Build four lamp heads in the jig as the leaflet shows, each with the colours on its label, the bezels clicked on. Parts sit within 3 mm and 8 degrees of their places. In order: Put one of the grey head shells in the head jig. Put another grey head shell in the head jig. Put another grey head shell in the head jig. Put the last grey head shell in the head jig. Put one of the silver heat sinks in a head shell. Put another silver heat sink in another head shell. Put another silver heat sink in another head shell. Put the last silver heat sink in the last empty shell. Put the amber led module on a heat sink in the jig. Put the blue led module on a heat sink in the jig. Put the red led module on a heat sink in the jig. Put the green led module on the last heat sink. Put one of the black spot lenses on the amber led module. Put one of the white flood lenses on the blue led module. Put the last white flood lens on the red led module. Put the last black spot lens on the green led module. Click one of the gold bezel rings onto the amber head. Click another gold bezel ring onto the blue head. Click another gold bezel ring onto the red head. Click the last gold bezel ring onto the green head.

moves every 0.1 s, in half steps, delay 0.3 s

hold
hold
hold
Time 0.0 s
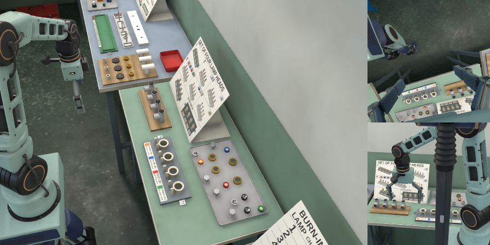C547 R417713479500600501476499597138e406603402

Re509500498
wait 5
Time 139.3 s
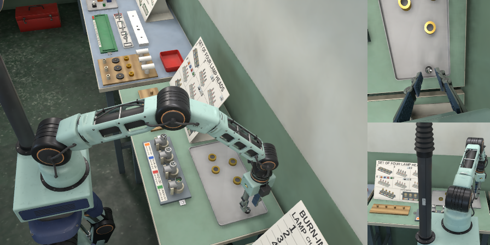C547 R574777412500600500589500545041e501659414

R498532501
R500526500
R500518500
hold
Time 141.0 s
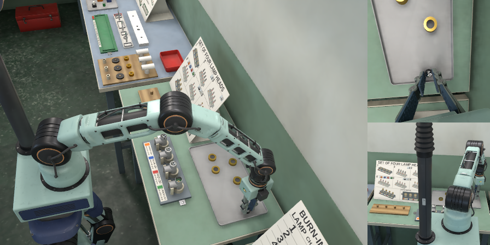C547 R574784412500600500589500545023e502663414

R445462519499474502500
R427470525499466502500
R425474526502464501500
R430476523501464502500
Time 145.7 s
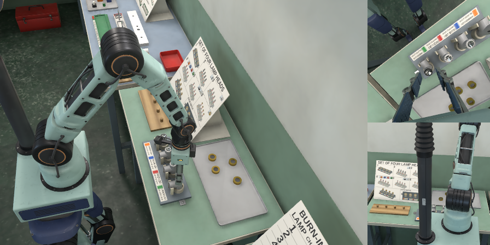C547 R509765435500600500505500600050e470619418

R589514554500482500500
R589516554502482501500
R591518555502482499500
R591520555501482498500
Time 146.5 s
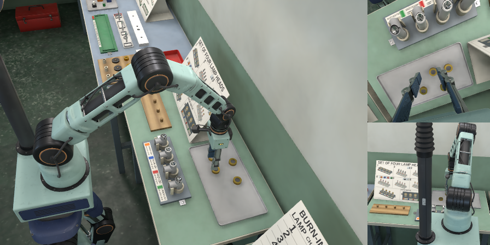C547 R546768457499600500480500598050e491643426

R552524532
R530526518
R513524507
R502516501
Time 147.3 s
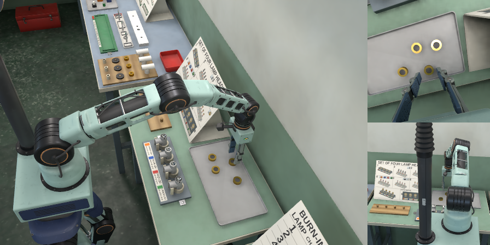C547 R566776468500600500471500596050e499663433

R500522500
R500532500
R498534499
R500526500
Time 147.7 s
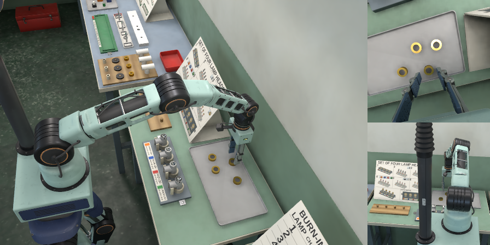C547 R566778468500600500472500596050e499665433

R500516500
R501508498
R501504498
hold
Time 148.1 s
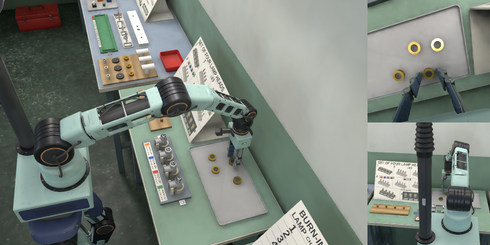C547 R566784468500600500472500596050e500668434

hold
R500500500500498500473
hold
hold
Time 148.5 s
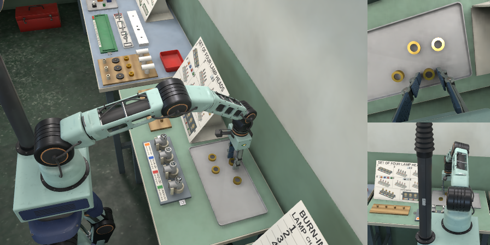C547 R566785468500600500472500596050e500669434

hold
hold
hold
hold
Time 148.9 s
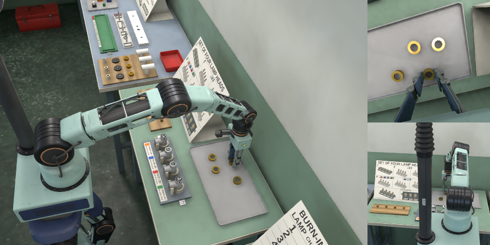C547 R566785468500600500471500596034e501669434

hold
R500488500
R498476501
R484464504
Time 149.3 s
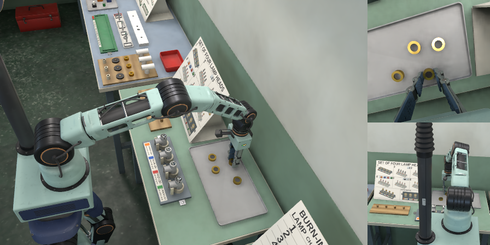C547 R566785468500600500471500596033e501669434

R466460510
R438462517
R415470523
R405472525
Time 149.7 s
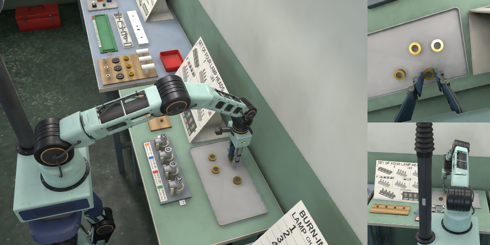C547 R564779469501600500471500596033e498661434

R402472526
R400472526
R402474526e459446508
R402474526
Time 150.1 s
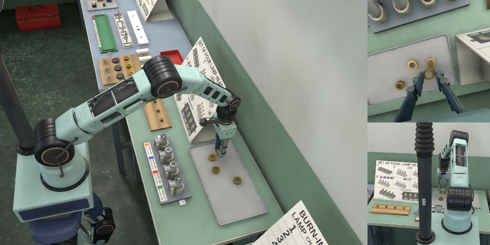C547 R548773473501600500471500596033e492648435

R405474523
R403474524
R405474525
R407476525
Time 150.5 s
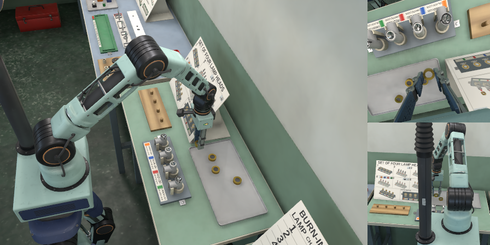C547 R526768479501600500471500596033e481635438

R409480526
R422490521
R441502514
R467514508
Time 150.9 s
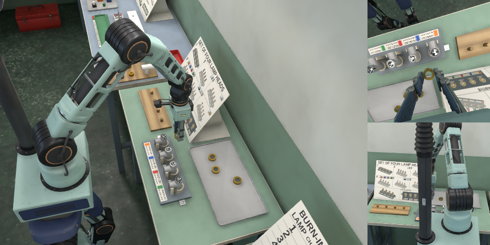C547 R503762485501600500471500596033e467624442

R489520503
R500516500
R500508500
hold
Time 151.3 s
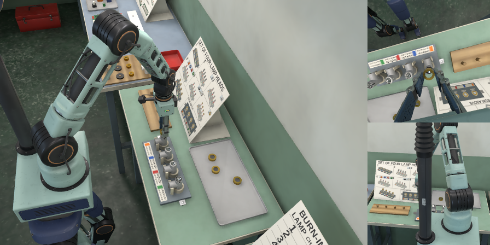C547 R492762488501600500471500596033e463622445

hold
hold
hold
R500504500
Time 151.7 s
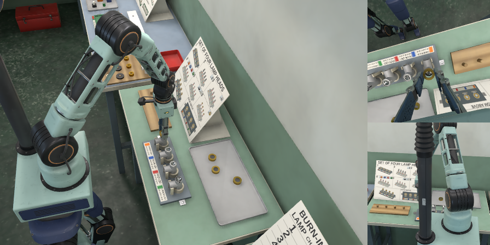C547 R492764488500600500471500596033e464624446

R500508500
R500510500
R500508500
R500508500
R500510500
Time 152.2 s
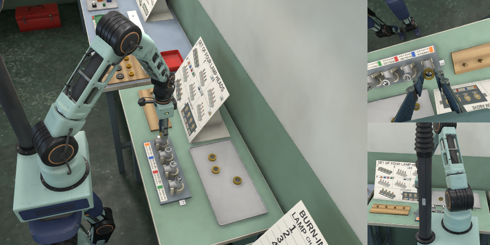C547 R492765488500600500471500596033e465624446

R500510500
R500508500
hold
hold
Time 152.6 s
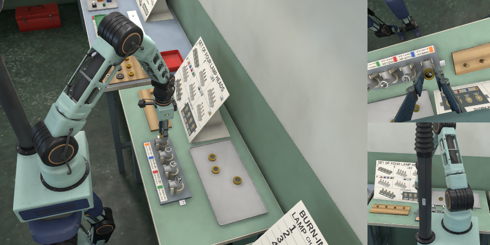C547 R492767488500600500471500596033e466625447

R500500500
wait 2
R500504500
R500508500
R500510500
R500514500
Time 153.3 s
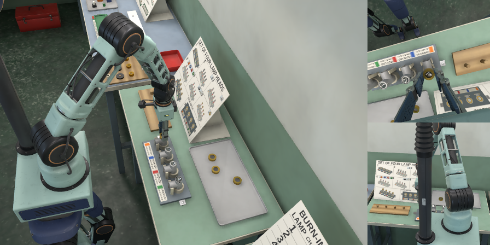C547 R492768488500600500471500596033e466626448

R500518500
R500522500
hold
hold
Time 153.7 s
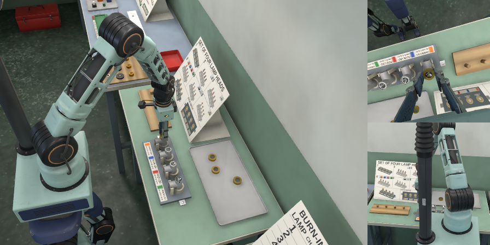C547 R492769488500600500471500596033e466626448

R500510500
R501502498499500502517
R500500500
R498500499
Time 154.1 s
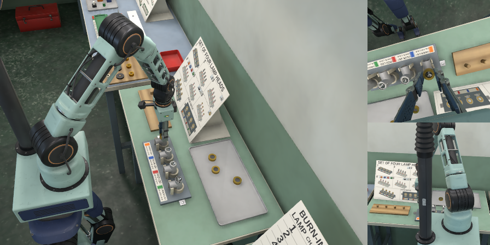C547 R492769488501600500471500596033e466627448

hold
hold
hold
hold
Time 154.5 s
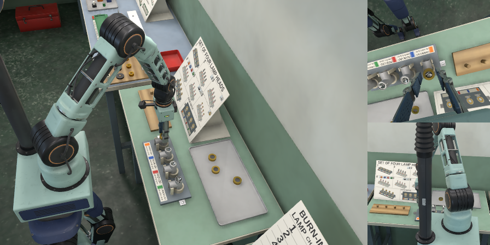C547 R492769488500600500471500596050e466626448

hold
R500488500
R504476499
R518470494
R540472490
R567488482
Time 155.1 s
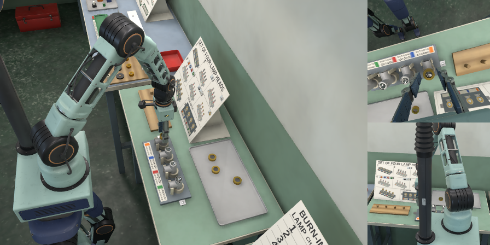C547 R492768488500600500471500596050e466626447

R589506478
R599518476
R598520474
R598520474
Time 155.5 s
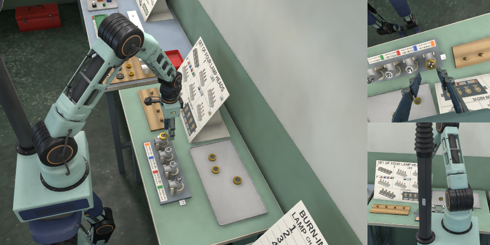C547 R503763485500600500471500596050e471626442

R598522474
R595522475e549548480
R591522476
R573526480
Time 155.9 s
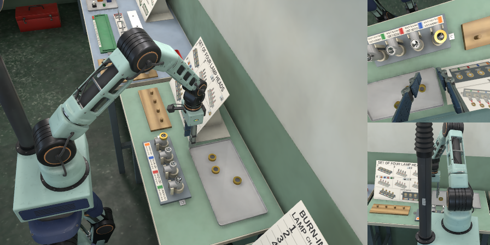C547 R522766480499600500471500596050e479633439

R551530486
R527528492
R511522499
R502512501
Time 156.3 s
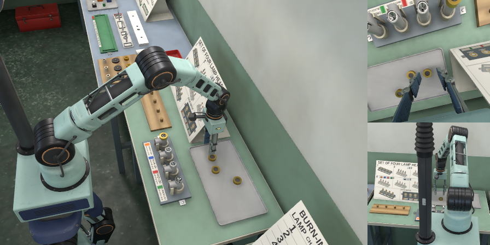C547 R541772475499600500471500596050e489644435

R499506502
hold
R500502500
hold
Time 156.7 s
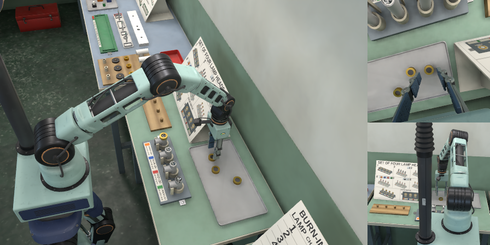C547 R545776474499600500471500596050e492649436

hold
R498510499
R498522499
R498530499
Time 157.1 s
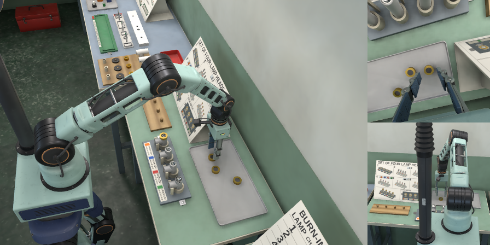C547 R545777474500600500471500596050e492649436

R500532500
R500526500
R500516500
R500510500
